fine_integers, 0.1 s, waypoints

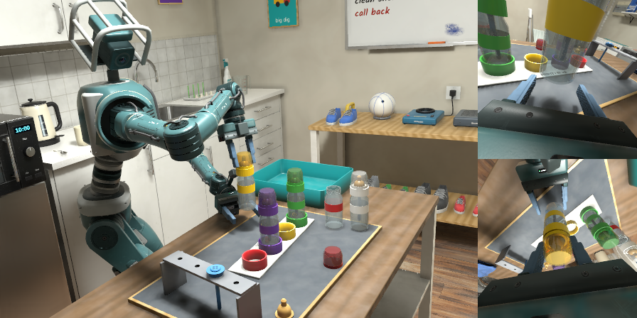R 370 -338 1034, 8 -29 -95, 97 25 0, 47. L 362 -339 857, 18 -96 -20, -98 -19 2, 80. Base. Camera 50 -1553 1421, 23 93 -29, 96 -26 -8
36969,-33840,103370,17721,22809,-2674,4749,36184,-33935,85725,15098,-12312,12161,7983,0,0,0

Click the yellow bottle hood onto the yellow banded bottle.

40029,-37794,106370,17747,22794,-2707,4075,36189,-33956,85730,15091,-12332,12251,7983,-5,20,0
